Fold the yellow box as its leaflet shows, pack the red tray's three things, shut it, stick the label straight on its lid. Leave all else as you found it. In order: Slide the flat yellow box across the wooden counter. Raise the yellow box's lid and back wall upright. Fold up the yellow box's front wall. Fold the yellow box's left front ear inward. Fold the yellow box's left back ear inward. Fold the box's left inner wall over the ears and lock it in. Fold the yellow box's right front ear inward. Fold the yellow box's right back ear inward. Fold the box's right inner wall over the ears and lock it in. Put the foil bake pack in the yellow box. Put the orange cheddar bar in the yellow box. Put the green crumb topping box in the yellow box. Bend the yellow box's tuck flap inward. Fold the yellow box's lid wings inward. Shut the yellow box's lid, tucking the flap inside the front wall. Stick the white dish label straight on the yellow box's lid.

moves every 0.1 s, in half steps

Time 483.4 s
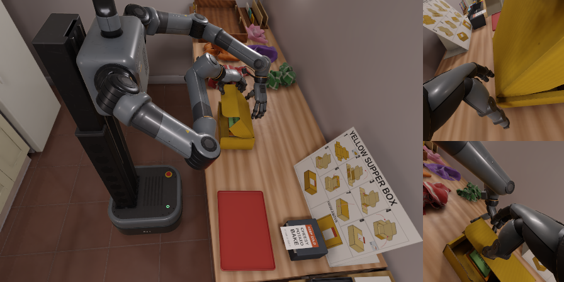C551 R536677466514598512590483539058t517509623i527584624m506584625r484584621e506651361 L564716479471596504467486593096t517513622i529394623m506393625r482393621e495641533

hold
hold
hold
R497512497502504496500
R493524495502508493500
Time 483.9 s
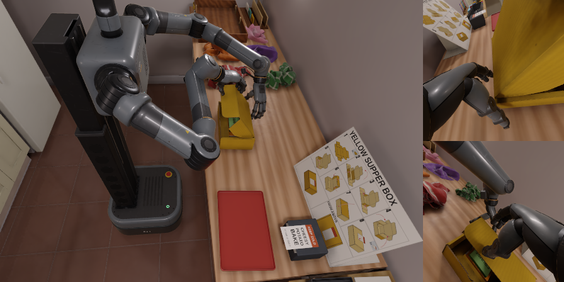C551 R536679466516598512591481537058t517510624i527584624m506584625r484584621e506652361 L564716479471596504467486593096t517513622i529394623m506393625r482393621e495641534

R493530495503510492500
R495530494503512492500e492516499
R496530495502512493500
R499530496502512493500
R499530496503512492500
